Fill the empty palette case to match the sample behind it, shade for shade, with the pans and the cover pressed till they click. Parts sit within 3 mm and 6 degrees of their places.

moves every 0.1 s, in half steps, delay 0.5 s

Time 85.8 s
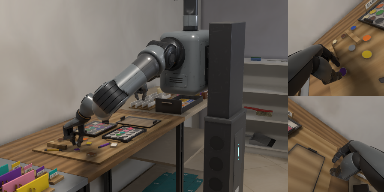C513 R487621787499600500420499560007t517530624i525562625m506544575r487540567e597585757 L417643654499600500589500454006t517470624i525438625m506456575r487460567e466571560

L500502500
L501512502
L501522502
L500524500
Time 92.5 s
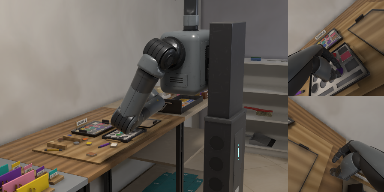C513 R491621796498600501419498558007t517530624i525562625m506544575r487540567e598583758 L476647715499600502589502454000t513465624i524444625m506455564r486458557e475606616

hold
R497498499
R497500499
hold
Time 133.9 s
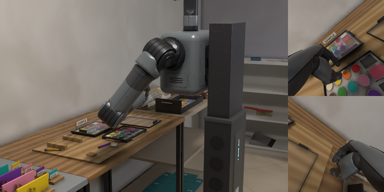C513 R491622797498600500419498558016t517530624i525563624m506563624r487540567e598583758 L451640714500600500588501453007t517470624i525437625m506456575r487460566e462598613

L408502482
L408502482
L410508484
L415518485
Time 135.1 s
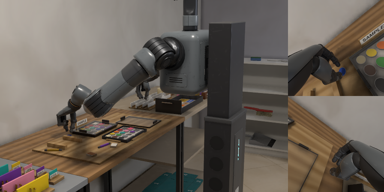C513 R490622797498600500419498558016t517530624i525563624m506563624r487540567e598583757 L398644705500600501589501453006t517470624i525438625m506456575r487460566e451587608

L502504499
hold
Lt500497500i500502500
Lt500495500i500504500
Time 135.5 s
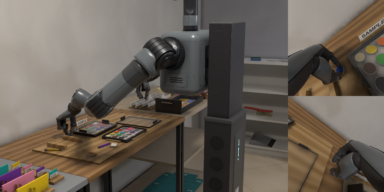C513 R491622797498600500419498558016t517530624i525563624m506563624r487540567e598583757 L397647705499600501589501454006t517470624i525439625m506456575r487460566e452588609

Lt500495500
Lt500494500i500505500
Lt500494500i499506500
Lt500493500i499506500
Lt500493500i499505500
Lt501496499i500504499
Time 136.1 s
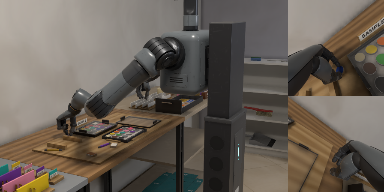C513 R491622797498600500419498558016t517530624i525563624m506563624r487540567e598583757 L398647705499600501589501454005t517469624i525439625m506456575r487460566e452588609

Lt501493497i499508497m500500499r500500499
Lt501489496i499512495m500500497r500500497
Lt501487495i499513494
Lm500500497r500500497
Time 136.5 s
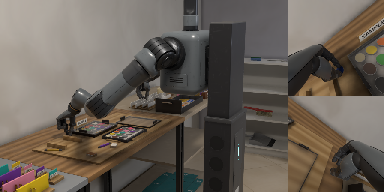C513 R491622797498600500419498558016t517530624i525563624m506563624r487540567e598583757 L398647705499600501589501454000t517465625i524442626m506456575r487460566e452588609

L501506497i499513495m500500497r500500497
L501504497m500500497
L502500499m500500497r500500497
L500486500e492490498
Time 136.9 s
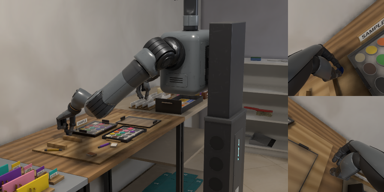C513 R491622797498600500419498558016t517530624i525563624m506563624r487540567e598583757 L397647705499600501589501454000t516465624i524443626m506456573r487460565e452588609

L499468498m500500497r500499497e487484494
L499458498
L507458500
L530464502m500500497r500499498
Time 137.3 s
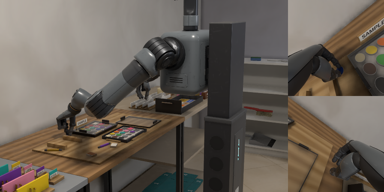C513 R491622797498600500419498558016t517530624i525563624m506563624r487540567e598583757 L397647705499600501589501454000t515464624i524443626m506456570r487460561e452588609

L556474501
L578486501
L593494503
L599498504e518518491
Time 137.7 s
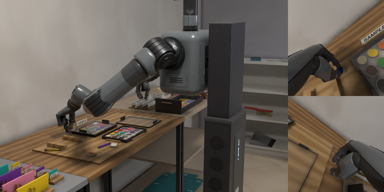C513 R490622797498600500419498558016t517530624i525563624m506563624r487540567e598583757 L397641704499600501589501454000t515464624i524443626m506456566r487459558e450586607

L599500504e517518496
L598500502e519522499
L598500502e522524504
L598498502e523522509
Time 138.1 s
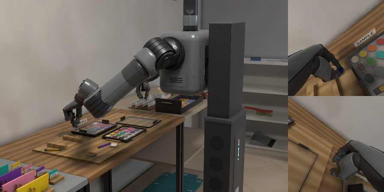C513 R490622797498600500419498558016t517530624i525563624m506563624r487540567e598583758 L406636705499600501589501454000t515464624i524443626m506456564r487458557e451587604

L599500504e525524512
L597500505e526526517
L596502503e528526520
L595508501e531524520
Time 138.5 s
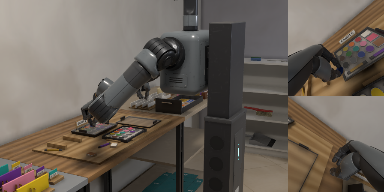C513 R490622797498600500419498558016t517530624i525563624m506563624r487540567e598583758 L431636705499600501588501453000t515464624i524443626m506456563r486458556e456592603

L589518503e531522520
L562530502
L530538502
L510526501
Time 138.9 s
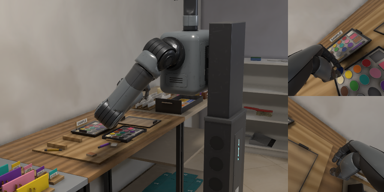C513 R491622797498600500419498558016t517530624i525563624m506563624r487540567e598583758 L452636706499600501588501453000t515464624i524443626m506456563r486458556e461597605

hold
hold
L499500498
L500502500
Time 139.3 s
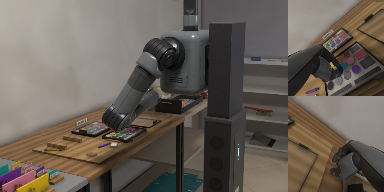C513 R491622797498600500419498558016t517530624i525563624m506563624r487540567e598583757 L470639706499600500588501453000t515464624i524443626m506456563r486458556e467602608

L501508502
L501514502
L501516502
L501512502
L500506500
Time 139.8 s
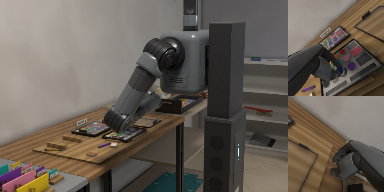C513 R491622797498600500419498558016t517530624i525563624m506563624r487540567e598583757 L472643706500600500588501453000t515464624i524443626m506456563r486458556e469603608

hold
hold
L500518500
L500532500
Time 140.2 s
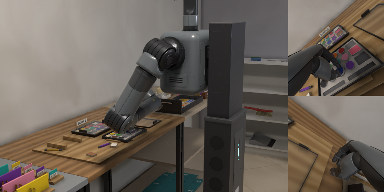C513 R490622797498600500419498558016t517530624i525563624m506563624r487540567e598583757 L472646707500600500588500453000t515464624i524443626m506456563r486458556e469603608

L503536498
hold
L502518499
L502502499e493498500
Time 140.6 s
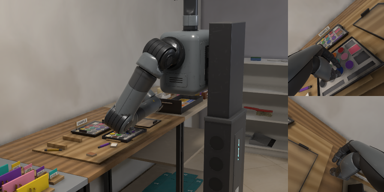C513 R490622797498600500419498558016t517530624i525563624m506563624r487540567e598583757 L472647707499600500588501453000t514465624i524443626m506456563r486458556e469603608

R499500503 L502500499
hold
hold
R499500498 L501500497500500500500
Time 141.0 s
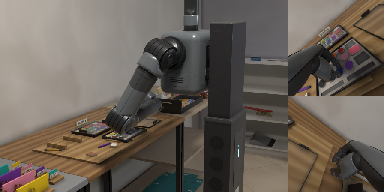C513 R491622796498600501419498558016t517530624i525563624m506563624r487540567e598583757 L472647707499600502588502453000t513465624i524444625m506456563r486458556e470603608

hold
Lm500499500r500499500
Lt503491497i499508496m500500503r500500502
L502498499t503499499i500500498m500501507r500502506
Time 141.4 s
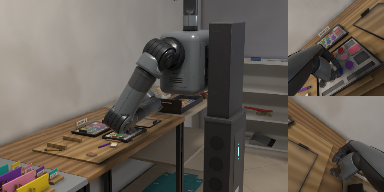C513 R491622797498600500419498558016t517530624i525563624m506563624r487540567e598583757 L472647707499600500588501453000t514465624i524444626m506456563r486458556e469603608

Lt503504500i501495500m500502508r500501507
L500496500t503505500i501495500m500501508r500501506
L500490500t501505500m500499505r500501505
L498484497500498500500i500498500m500499503
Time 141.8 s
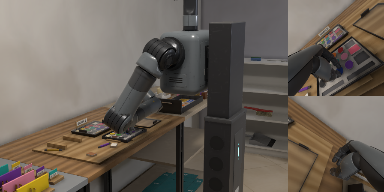C513 R490622797498600500419498558016t517530624i525563624m506563624r487540567e598583757 L472647707499600501588501453000t514465624i524443626m506456563r486457556e469603608

L490482478500488500500t500501500
L483482456500478500500
L477490441500472500500
L475496435500468500500e512500456
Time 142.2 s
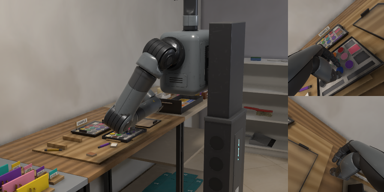C513 R490622797498600500419498558016t517530624i525563624m506563624r487540567e598583757 L472646707499600500588501453004t517468624i525438625m506457573r487459564e469603608

L476500432500468500500e512498456
L474500433498468501500e514500457
R501500502 L474502436497468499500e517500460
L475502435499468498500e518496459
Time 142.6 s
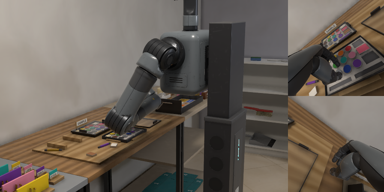C513 R490622797498600500419498558016t517530624i525563624m506563624r487540567e598583757 L470643702499600500592501461006t517470623i525437625m506456575r487460566e470603605

L474502433500468500500e520494458
L475504435498468501500e519496461
R499500498 L481512450498476501500e516496470
L488520467498484501500e511498481
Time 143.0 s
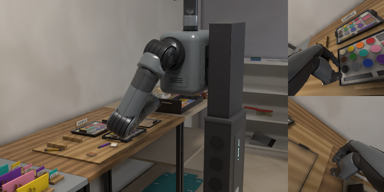C513 R490622797498600500419498558016t517530624i525563624m506563624r487540567e598583757 L464642685499600500599501487006t517470623i525437625m506456575r487460566e473603595

L494520484500492500500
L498518497
L500514500
L501512502
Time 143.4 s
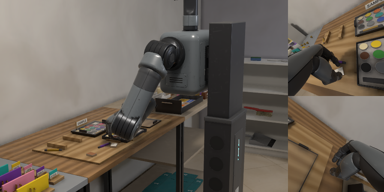C513 R491622797498600500419498558016t517530624i525563624m506563624r487540567e598583757 L459643671500600500599500511006t517470623i525437625m506456575r487460566e477602585

L500508500
L500504500
hold
Li500501500
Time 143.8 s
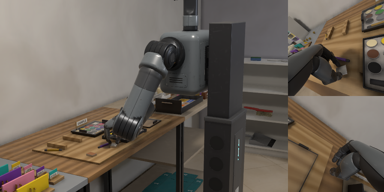C513 R490622797498600500419498558016t517530624i525563624m506563624r487540567e598583758 L457647668500600500599500516006t517470623i525437625m506456575r487460566e479602582

Lt500497500
Lt500495500
hold
Lt500495500
Lt500494500
Lt500493500
Lt500492499
Lt501491499
Lt501493498i500505499
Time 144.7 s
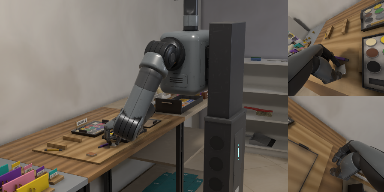C513 R491622797498600500419498558016t517530624i525563624m506563624r487540567e598583758 L457648669499600500599500516004t517468624i525437625m506456575r487460566e479602582

Lt501490497i499509498m500500498r500499498
Lt502487495i499512496m500500497r500500497
L499506498m500500497
Lm500500497r500500497
Lm500500497r500500497
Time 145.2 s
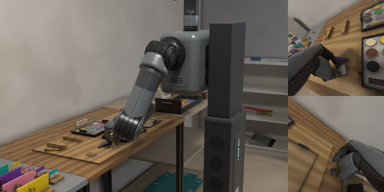C513 R491622797498600500419498558016t517530624i525563624m506563624r487540567e598583758 L458648669500600501599500516001t516465625i525437625m506456575r487460566e479602582

Lm500500497
L499504498m500500497r500500497
L499500498
L499482498m500500497r500499497
L499462503
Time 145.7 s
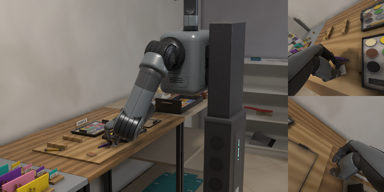C513 R491622797498600500419498558016t517530624i525563624m506563624r487540567e598583758 L457648669499600501599501516000t516464624i525440625m506456571r487460563e479602582

L503462527m500500497r500499498
L508472555e487518564
R501500502 L509484581e487520588
L509494593m500499499r500499499e492520599
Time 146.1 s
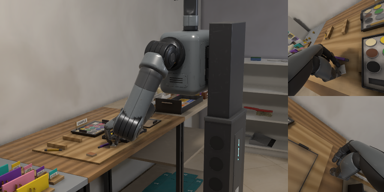C513 R490622797498600500419498558016t517530624i525563624m506563624r487540567e598583758 L457648669499600500599501516000t516463624i525440625m506456568r487460559e479602582

L511500596e496514602
L513500595500502500500e497506596
L513498595500512500500
R499500498 L510498594500522500500
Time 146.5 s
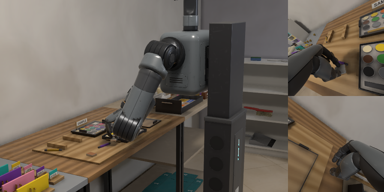C513 R490622797498600501419498558016t517530624i525563624m506563624r487540567e598583758 L458641674500600500599500516000t516463624i525439625m506456564r487459557e478604589

L510500594503526501500
L513500595503528501500
R500500500 L512500593502528499500e487476564
L511502589502526499500
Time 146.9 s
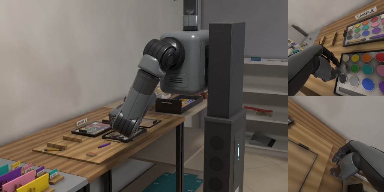C513 R491622797498600500419498558016t517530624i525563624m506563624r487540567e598583758 L460640695499600500599501515000t516463624i525439625m506455563r486458556e476607611

L506512566502520499500
L504518538502514499500
L501514516
hold
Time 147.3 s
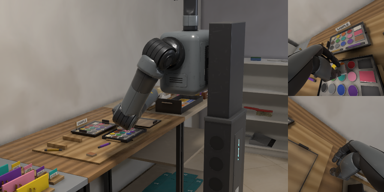C513 R490622797498600500419498558016t517530624i525563624m506563624r487540567e598583758 L463640716499600499600501498000t516463624i525439625m506455563r486458556e475605628

hold
hold
L502508499
L504516499
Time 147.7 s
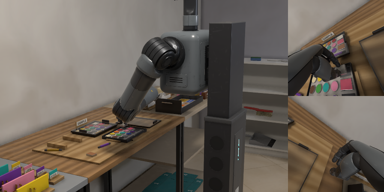C513 R490622797498600500419498558016t517530624i525563624m506563624r487540567e598583758 L465642731500600499598500483000t516463624i525439625m506455563r486458556e475601638

L503516498
L502514499
hold
L500502500
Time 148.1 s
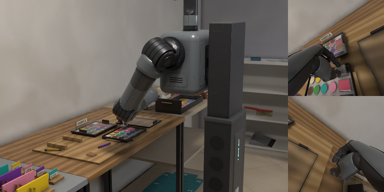C513 R490622797498600500419498558016t517530624i525563624m506563624r487540567e598583758 L465643732500600500598500482000t516463624i525439625m506455563r486458556e475601638

hold
hold
L499518498
L498532497
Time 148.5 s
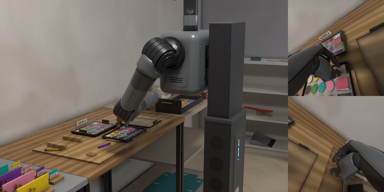C513 R490622797498600500419498558016t517530624i525563624m506563624r487540567e598583758 L465646731500600500598500482000t516463624i525439625m506455563r486458556e475601638

L499536496
R498504504
L498520497
L498504497
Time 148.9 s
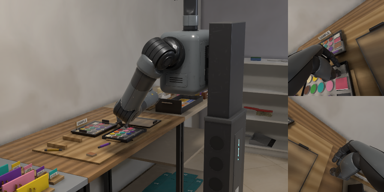C513 R490622797498600500419498558016t517530624i525563624m506563624r487540567e598583758 L465647732500600500598500482000t516463624i525439625m506455563r486458556e475601638

L498500497
hold
hold
hold
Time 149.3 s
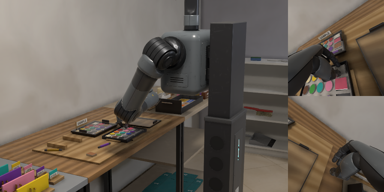C513 R491621796498600501419498558016t517530624i525563624m506563624r487540567e598583757 L465647731499600502598501482000t515463624i525439625m506455563r486458556e476601637

R499500498
hold
L498500497t502494498i499506498m500500503r500501503
Lt501504499i500499499m500502507r500501506e494496502
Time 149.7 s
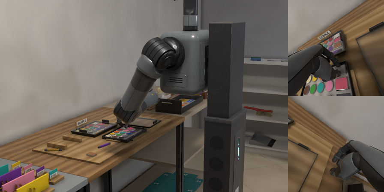C513 R491622797498600500419499558016t517530624i525563624m506563624r487540567e598583758 L465647732500600501598500482000t515463624i525439625m506455563r486458556e476602637

L498498497t502511500i501494500m500500508r500501507
L499496498t502512500i501493500m500500506r500500506
L500490500m500499505r500501505
L497484492t500503500i501495501
R501500502 L489480466500504500500
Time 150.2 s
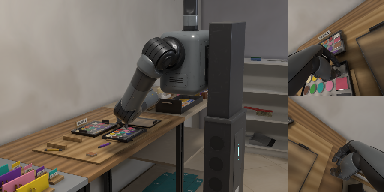C513 R491622797498600500419498558016t517530624i525563624m506563624r487540567e598583757 L465647731500600500598500482000t515463624i525439625m506456565r487458558e476602637

L479478437500506500500i500500501m500500501
L471486414500508500500i500501500e468506413
L466496402500510500500e469500396
L466502400500510500500e476494389
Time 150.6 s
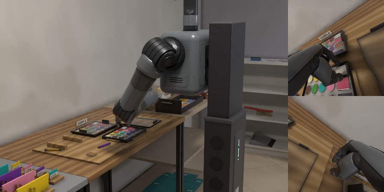C513 R490622797498600500419498558016t517530624i525563624m506563624r487540567e598583757 L465645731500600500598500482014t517475624i525433625m506456573r487459566e475601637

L466502400498510501500e482486387
L466502400498510501500e486478386
L465500398500510500500e491468386
L465500398500508500500e496458387
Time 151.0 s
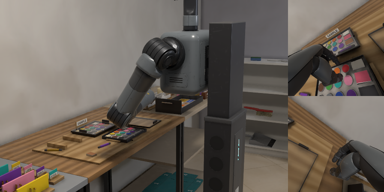C513 R491622797498600500419498558016t517530624i525563624m506563624r487540567e598583758 L460642716500600500597500477014t517475624i525432625m506456575r487460566e470603624

L466502400500506500500e504448391
R499500498 L466502400e510440397
L466502400e512432403
R500500500 L465502398e515422411
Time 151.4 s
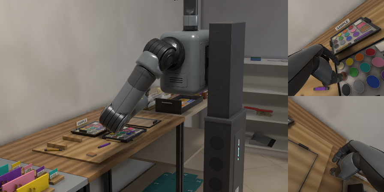C513 R491622797498600500419498558016t517530624i525563624m506563624r487540567e598583758 L452642694500600500595501469014t517475624i525433625m506456575r487460566e465600599

L465502398e518412418
L466502400e519404427
L468504406e517404443
L478514431
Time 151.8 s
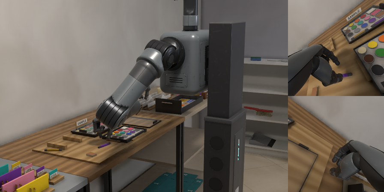C513 R490622797498600500419498558016t517530624i525563624m506563624r487540567e598583757 L445642671500600501594501465014t517475624i525433625m506456575r487460566e466588574

L485522457498500501500
L493522483
R501500502 L498518497
L500514500
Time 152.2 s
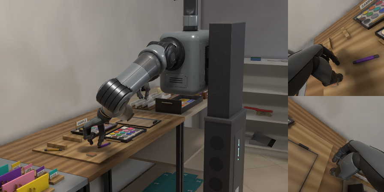C513 R490622797498600500419498558016t517530624i525563624m506563624r487540567e598583758 L437642649500600501594500465014t517475624i525433625m506456575r487460566e469569556

R500500500 L501512497
R499500498 L502508499
hold
L500504500
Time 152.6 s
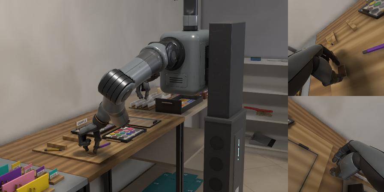C513 R490622797498600500419498558016t517530624i525563624m506563624r487540567e598583758 L435645641499600500594501465014t517475624i525433625m506456575r487460566e472560551

hold
Lt500498500i500504500
Lt500496500i500505500
Li500506500
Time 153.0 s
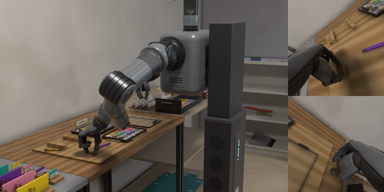C513 R491622797498600500419498558016t517530624i525563624m506563624r487540567e598583758 L435647641499600500594501465013t517474623i525433625m506456575r487460566e472562551

Lt500496500i499507499
Lt500495500i499508499
Lt500495500i499508499
Lt500495500i500502500
Lt501497499i500504499
Lt501493498i499508497m500500499r500500499
